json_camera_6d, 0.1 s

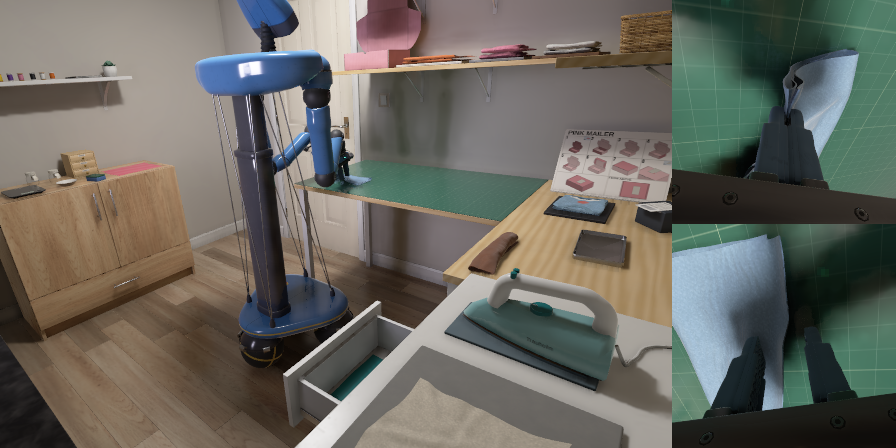R 46 -262 2164, 19 85 49, -62 50 -61, 36. L -49 -325 2257, 38 81 44, 60 -58 55, 3. Base. Camera 1380, -6 -93 -36
{"right": {"position": [0.046, -0.262, 2.164], "rotation": [0.762, 0.187, -0.620, -0.617, 0.497, -0.610], "gripper": 0.036}, "left": {"position": [-0.049, -0.325, 2.257], "rotation": [-0.704, -0.050, 0.709, 0.598, -0.581, 0.552], "gripper": 0.003}, "base": [0.000, 0.000, 0.000]}

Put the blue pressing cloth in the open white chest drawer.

{"right": {"position": [0.043, -0.258, 2.169], "rotation": [0.762, 0.187, -0.620, -0.607, 0.541, -0.583], "gripper": 0.036}, "left": {"position": [-0.049, -0.324, 2.258], "rotation": [-0.705, -0.051, 0.707, 0.597, -0.580, 0.553], "gripper": 0.000}, "base": [0.000, 0.000, 0.000]}
